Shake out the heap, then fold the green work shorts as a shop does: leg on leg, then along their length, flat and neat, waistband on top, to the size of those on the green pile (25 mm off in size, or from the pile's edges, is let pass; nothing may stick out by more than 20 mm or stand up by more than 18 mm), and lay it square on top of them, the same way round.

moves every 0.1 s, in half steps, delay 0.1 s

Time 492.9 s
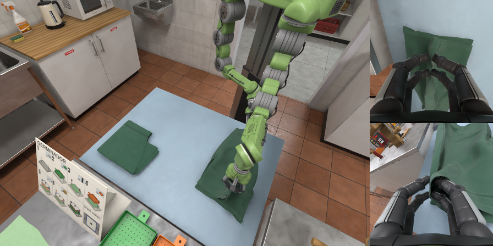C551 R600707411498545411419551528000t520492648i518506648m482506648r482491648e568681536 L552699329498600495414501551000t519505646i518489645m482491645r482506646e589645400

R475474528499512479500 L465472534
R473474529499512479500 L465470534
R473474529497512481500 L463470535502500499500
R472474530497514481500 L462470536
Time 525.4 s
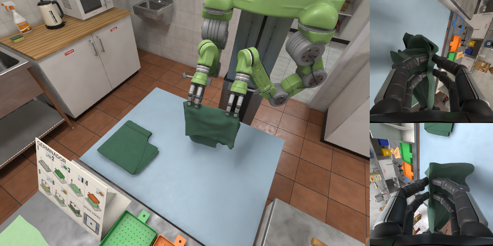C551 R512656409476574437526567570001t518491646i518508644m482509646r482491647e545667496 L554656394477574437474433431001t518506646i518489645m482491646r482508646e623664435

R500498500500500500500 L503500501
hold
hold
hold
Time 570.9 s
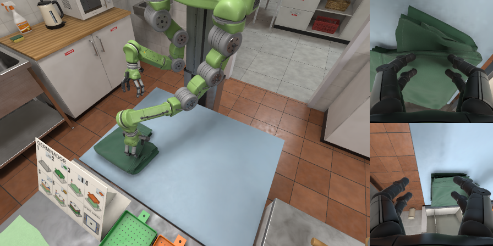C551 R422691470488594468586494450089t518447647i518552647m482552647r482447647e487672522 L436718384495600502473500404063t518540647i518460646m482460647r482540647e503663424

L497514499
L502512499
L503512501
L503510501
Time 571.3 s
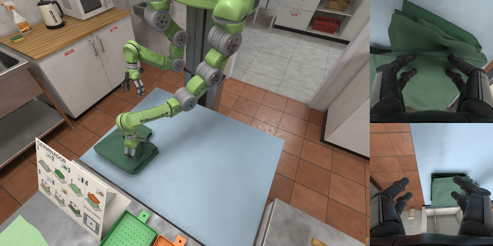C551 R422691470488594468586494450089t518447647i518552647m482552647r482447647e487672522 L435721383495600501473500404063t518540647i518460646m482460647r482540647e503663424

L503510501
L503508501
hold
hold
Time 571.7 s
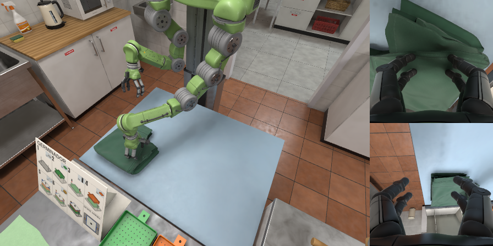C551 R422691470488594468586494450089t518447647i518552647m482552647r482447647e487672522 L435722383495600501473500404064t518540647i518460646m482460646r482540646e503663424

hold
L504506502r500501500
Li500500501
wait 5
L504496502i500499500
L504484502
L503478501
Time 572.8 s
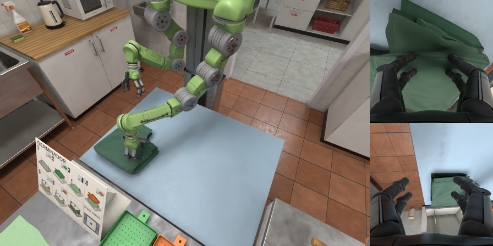C551 R422691470488594468586494450089t518447647i518552647m482552647r482447647e487672522 L435722384495600501473500404064t518540647i518460647m482460646r482540646e503663424

L503472501
L507466503
L511460503
L513460502
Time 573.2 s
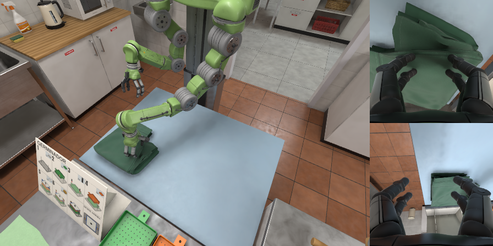C551 R422691470488594468586494450089t518447647i518552647m482552647r482447647e487672522 L436714384494600501473500404064t518540647i518460647m482460646r482540646e504662425

L518462503
L543466504501498502500
L570472503499496503500
L585476504498494504500
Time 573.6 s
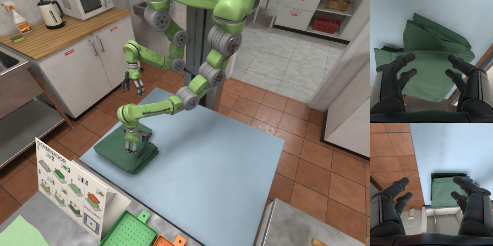C551 R422691470488594468586494450089t518447647i518552647m482552647r482447647e487672522 L445707384493600501475499403064t518540647i518460647m482460646r482540646e510664427

L588476504500494504500
L588476504500496504500
L585478504500496504500
L585478504499494503500
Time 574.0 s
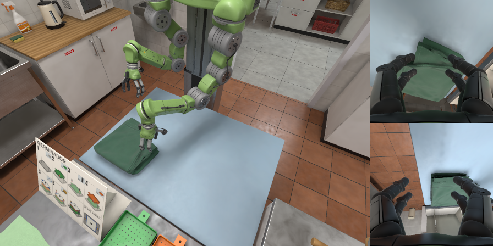C551 R422691470488594468586494450089t518447647i518552647m482552647r482447647e487672522 L463702385488599499478497402064t518540647i518460647m482460646r482540646e524668433

L585478504499494503500
Re500502500 L585476504499494503500e555486536
L588476504499494503500
L588476504499496503500
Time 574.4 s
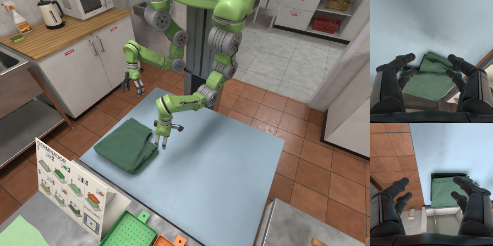C551 R422691470488594468586494450089t518447647i518552647m482552647r482447647e487672522 L481697386484599498483495402064t518540647i518460647m482460646r482540646e536666440

L580480504499496503500
L549488503
L517496501500498500500
hold
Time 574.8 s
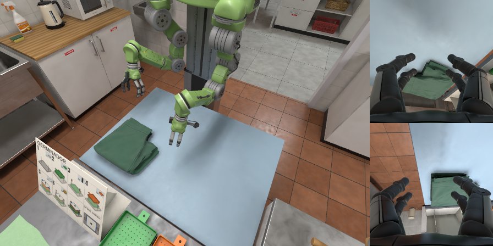C551 R422691470488594468586494450089t518447647i518552647m482552647r482447647e487673522 L492694386482598497485494401064t518540647i518460647m482460646r482540646e541665445

hold
hold
hold
hold
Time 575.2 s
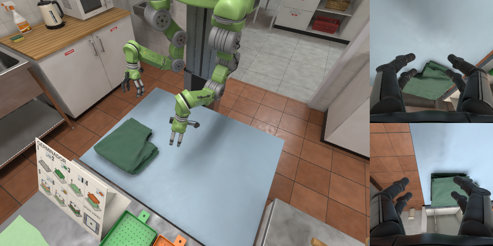C551 R422691470488594468586494450089t518447647i518552647m482552647r482447647e487673522 L491694386483598497486494401064t518540647i518460647m482460646r482540646e541665445

hold
hold
hold
hold
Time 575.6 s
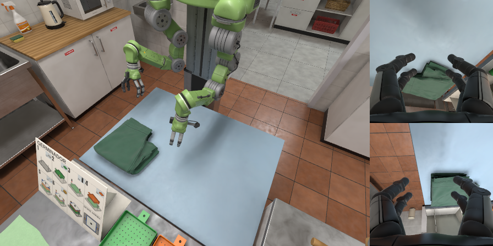C551 R422691470488594468586494450089t518447647i518552647m482552647r482447647e487673522 L491694386483598497486494401064t518540647i518460647m482460646r482540646e541665445

hold
hold
hold
hold
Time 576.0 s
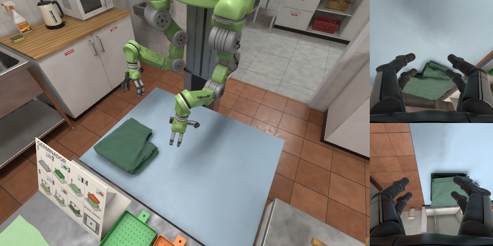C551 R422691470488594468586494450089t518447647i518552647m482552647r482447647e487673522 L491694386483598497486494401064t518540647i518460647m482460646r482540646e541665445

hold
hold
hold
hold
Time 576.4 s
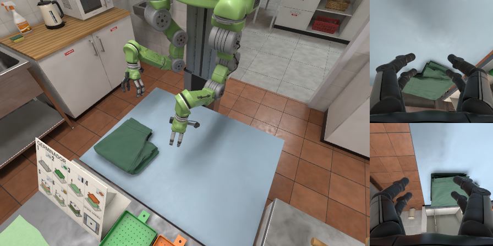C551 R422691470488594468586494450089t518447647i518552647m482552647r482447647e487673522 L491694386483598497486494401064t518540647i518460647m482460646r482540646e541665445

done
